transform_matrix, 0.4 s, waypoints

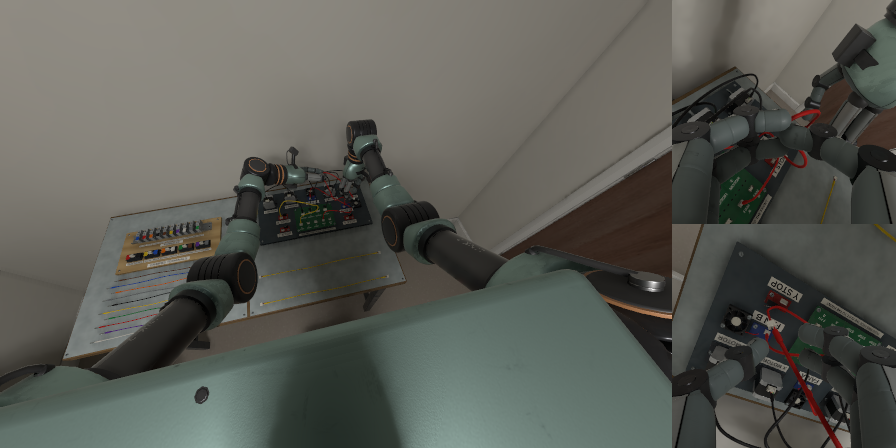R 613 -182 165, -9 9 -99, -53 84 12, 24, tips 0 -21 145, 12 20 146, -12 20 146. L 653 -89 232, 23 -85 -47, -77 -45 44, 0, tips 0 5 130, 12 -3 131, -12 -3 131. Base. Camera 122 -14 812, 49 -11 -86, -22 -98 0
right matrix: -0.844 -0.530 -0.087 0.613 -0.536 0.839 0.089 -0.182 0.026 0.121 -0.992 0.165; gripper: 0.024; thumb: 0.000 -0.021 0.145; index: 0.012 0.020 0.146; middle: -0.012 0.020 0.146
left matrix: 0.590 -0.775 0.228 0.653 -0.260 -0.450 -0.854 -0.089 0.765 0.444 -0.467 0.232; gripper: 0.000; thumb: 0.000 0.005 0.130; index: 0.012 -0.003 0.131; middle: -0.012 -0.003 0.131
base: 0.000 0.000 0.000

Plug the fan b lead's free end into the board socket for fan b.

right matrix: -0.845 -0.527 -0.089 0.625 -0.534 0.841 0.088 -0.176 0.028 0.122 -0.992 0.158
left matrix: 0.589 -0.775 0.229 0.653 -0.261 -0.450 -0.854 -0.090 0.765 0.443 -0.468 0.232; gripper: 0.001; thumb: 0.000 -0.009 0.118; index: 0.012 0.009 0.122; middle: -0.012 0.009 0.122
